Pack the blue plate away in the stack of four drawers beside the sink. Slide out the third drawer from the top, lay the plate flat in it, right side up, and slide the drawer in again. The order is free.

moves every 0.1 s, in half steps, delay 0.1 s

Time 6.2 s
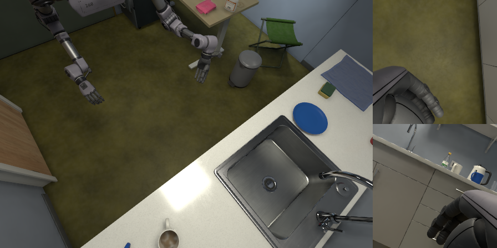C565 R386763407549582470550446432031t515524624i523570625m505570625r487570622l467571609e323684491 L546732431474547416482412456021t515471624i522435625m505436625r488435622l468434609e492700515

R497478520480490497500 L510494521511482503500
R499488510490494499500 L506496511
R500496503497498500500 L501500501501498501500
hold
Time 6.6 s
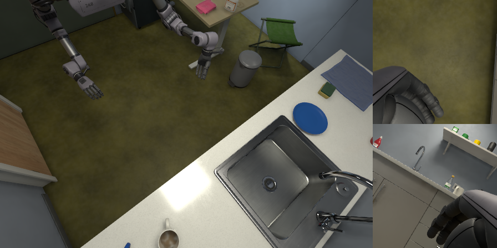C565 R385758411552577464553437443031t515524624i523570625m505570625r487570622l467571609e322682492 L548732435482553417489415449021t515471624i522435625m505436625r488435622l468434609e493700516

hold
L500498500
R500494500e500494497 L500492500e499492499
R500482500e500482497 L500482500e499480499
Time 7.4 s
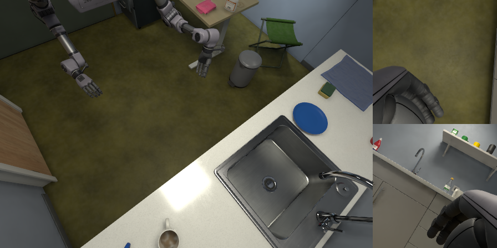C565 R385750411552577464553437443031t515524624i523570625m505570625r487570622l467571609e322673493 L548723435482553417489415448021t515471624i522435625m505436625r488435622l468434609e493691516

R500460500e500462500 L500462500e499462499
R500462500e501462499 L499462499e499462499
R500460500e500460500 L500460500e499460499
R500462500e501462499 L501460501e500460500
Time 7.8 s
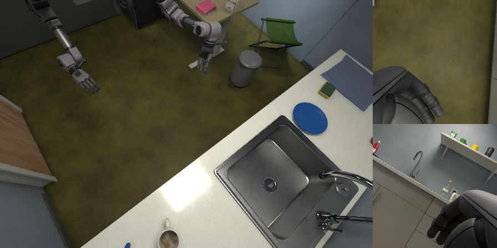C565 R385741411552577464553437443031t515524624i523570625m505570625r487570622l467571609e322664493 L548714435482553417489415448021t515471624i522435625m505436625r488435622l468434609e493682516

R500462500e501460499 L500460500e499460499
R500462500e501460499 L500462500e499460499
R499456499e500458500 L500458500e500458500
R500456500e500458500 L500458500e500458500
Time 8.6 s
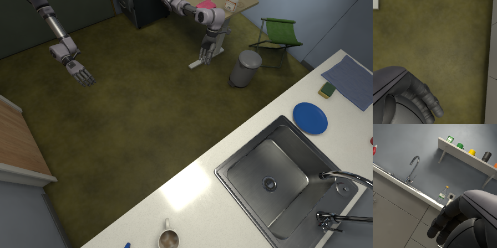C565 R385723411552577464553437443031t515524624i523570625m505570625r487570622l467571609e322647492 L548697435482553417489415448021t515471624i522435625m505436625r488435622l468434609e493664516

hold
hold
hold
hold
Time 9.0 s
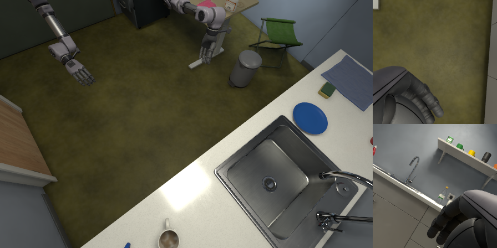C565 R385723411552577464553437443031t515524624i523570625m505570625r487570622l467571609e322647492 L548696435482553417489415448021t515471624i522435625m505436625r488435622l468434609e493664516

hold
B503502500
B508506500
B514510500
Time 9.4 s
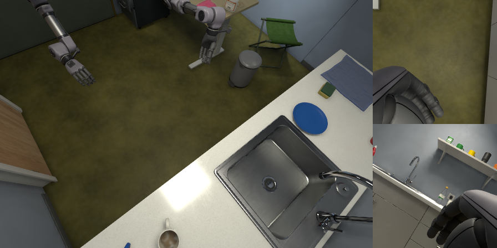C565 R386723411552577464553437443031t515524624i523570625m505570625r487570622l467571609e324647492 L548696434482553417489415448021t515471624i522435625m505436625r488435622l468434609e495664516

B519513500
B525517500
B530521500
B535524500
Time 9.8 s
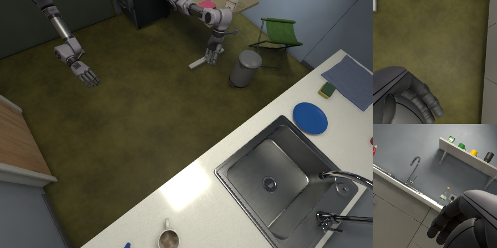C565 R397723407552577464553437443031t515524624i523570625m505570625r487570622l467571609e336647488 L559696431482553417489415449021t515471624i522435625m505436625r488435622l468434609e507664512

B539527500
B543531500
B546533500
B550535501
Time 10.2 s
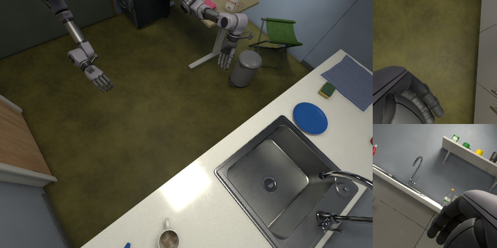C565 R418723401552577464553437443031t515524624i523570625m505570625r487570622l467571609e358647481 L580696424482553417489415449021t515471624i522435625m505436625r488435622l468434609e529664505

B552536501
B555538500
B557540500
B558541500
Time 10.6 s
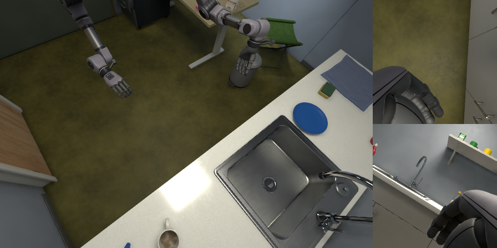C565 R445723392552577464553437443031t515524624i523570625m505570625r487570622l467571609e386647472 L608696416482553417489415448021t515471624i522435625m505436625r488435622l468434609e557664496

B558540500
B559541500
B558540500
B557540500
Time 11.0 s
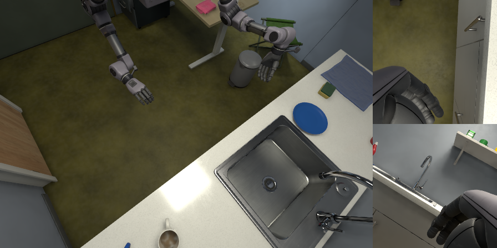C565 R476723382552577464553437443031t515524624i523570625m505570625r487570622l467571609e416647463 L638696407482553417489415449021t515471624i522435625m505436625r488435622l468434609e587664487

B556539500
B553537500
B550536501
B547533501
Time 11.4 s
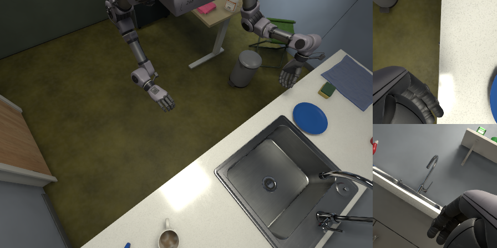C565 R504723374552577464553437443031t515524624i523570625m505570625r487570622l467571609e444647454 L667696398482553417489415449021t515471624i522435625m505436625r488435622l468434609e614664478

B544530500
B539527500
B534524500
B530521500
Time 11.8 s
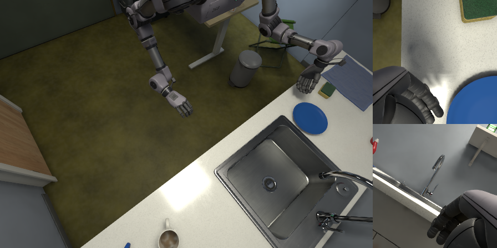C565 R526723367552577464553437443031t515524624i523570625m505570625r487570622l467571609e465647448 L688696391482553417489415449021t515471624i522435625m505436625r488435622l468434609e635664472

B525518500
B520514500
B515510500
B509506500
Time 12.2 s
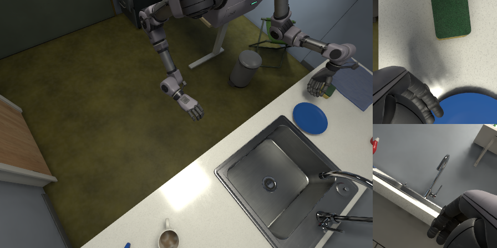C565 R538723363552577464553437443031t515524624i523570625m505570625r487570622l467571609e476647444 L701696388482553417489415448021t515471624i522435625m505436625r488435622l468434609e646664469

hold
hold
hold
hold
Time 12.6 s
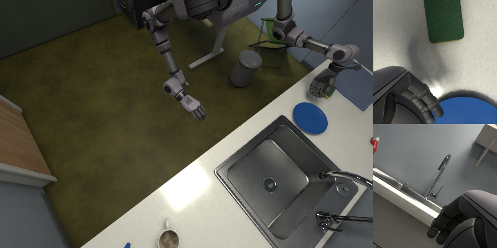C565 R540723363552577464553437443031t515524624i523570625m505570625r487570622l467571609e476647444 L702696387482553417489415448021t515471624i522435625m505436625r488435622l468434609e647664468

hold
L497508500510500499500
L496518501521500496500
L493524499530500493500
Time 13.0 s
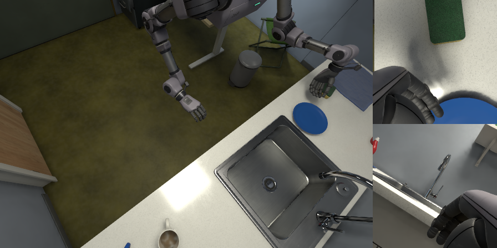C565 R540723363552577464553437443031t515524624i523570625m505570625r487570622l467571609e476647444 L702698387482557420488418444021t515471624i522435625m505436625r488435622l468434609e645665464

L493528499534500492500
L490530499537500492500
L492532497537500492500
L492534494538500490500
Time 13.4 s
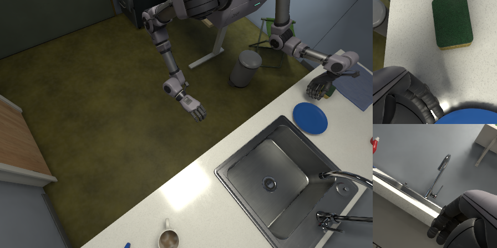C565 R540723363552577464553437443031t515524624i523570625m505570625r487570622l467571609e477647444 L701704388486576437484435425021t515471624i522435625m505436625r488435622l468434609e639666448

L490536490534500492500
L492536486530500493500
L496532484523500494500
L497524483
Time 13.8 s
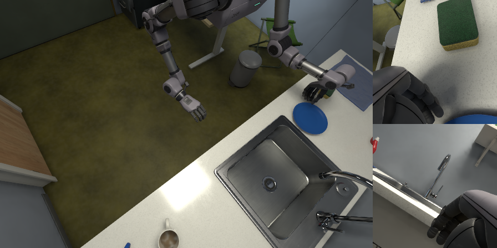C565 R540723363552577464553437443031t515524624i523570625m505570625r487570622l467571609e477647444 L699713386490590457481456412021t515471624i522435625m505436625r488435622l468434609e635664434

L496516484504500499500
L496508490
L499502496
hold
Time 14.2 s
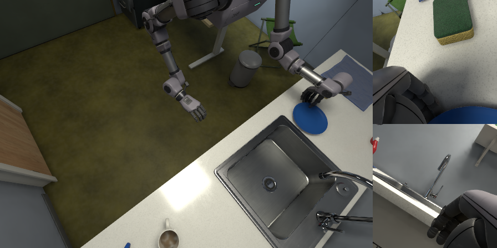C565 R540723363552577464553437443031t515524624i523570625m505570625r487570622l467571609e476647444 L698716384490591460480459411021t515471624i522435625m505436625r488435622l468434609e634663432

hold
hold
L499504496t500499500i500502500m500502500r500502500l500502500
L497508491t500496500i500505500m500505500r500505500l501505500
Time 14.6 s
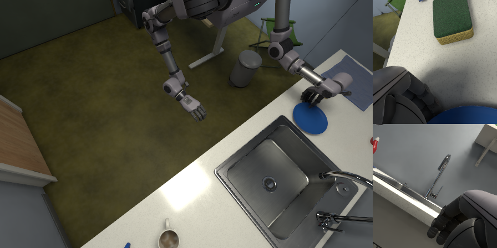C565 R540723363552577464553437443031t515524624i523570625m505570625r487570622l467571609e476647444 L698716384491591460480459411021t515471624i522435625m505436625r488435622l468434609e634663431

L497508491m500505500r500505500
L497506494i500504500m500505500r500505500l501505500
L499504496t500497500i500504500m500505500r500505500l501505500
Lt500497500m500505500r500505500l501505500
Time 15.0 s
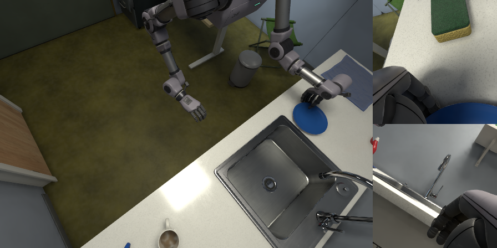C565 R540723363552577464553437443031t515524624i523570625m505570625r487570622l467571609e476647444 L698717382491591460480459411011t515468624i521442625m505442625r488441622l469440609e634663430

Lt500497501i500503501m500505500r500506500l501505500
Lt500501501i500500501m500505500r500506500l501505500
L499502501497500500500t501487496i500505498m500503498l501504500
L499500501490500501500t503471487i499512494m500505496r500504498
